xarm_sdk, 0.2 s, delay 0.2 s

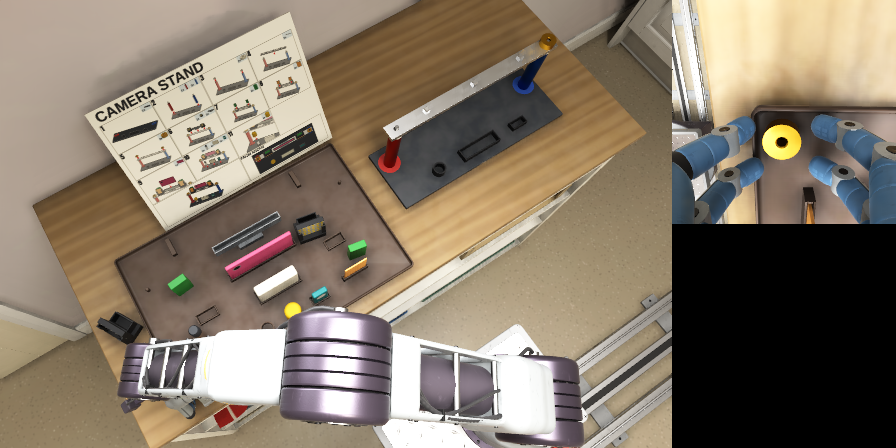R 619 466 28, 0 0 -100, 100 3 0, 42, tips 19 -29 147, 18 29 147, -18 28 147, -18 -25 146. Camera 418 272 1097, 29 -19 -94, -54 -84 0
arm.set_servo_cartesian([619.3, 465.7, 28.0, -179.9, -0.2, 91.5])
arm.set_gripper_position(284)
arm.move_thumb(18.6, -29.1, 147.1)
arm.move_index(18.4, 29.1, 146.8)
arm.move_middle(-18.4, 28.1, 146.8)
arm.move_ring(-18.4, -25.0, 146.3)

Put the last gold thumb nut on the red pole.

arm.set_servo_cartesian([618.7, 465.8, 27.4, -179.9, -0.2, 91.5])
arm.set_gripper_position(294)
arm.move_thumb(18.6, -29.1, 147.5)
arm.move_index(18.4, 30.3, 146.7)
arm.move_middle(-18.4, 29.6, 146.8)
arm.move_ring(-18.4, -32.9, 146.9)
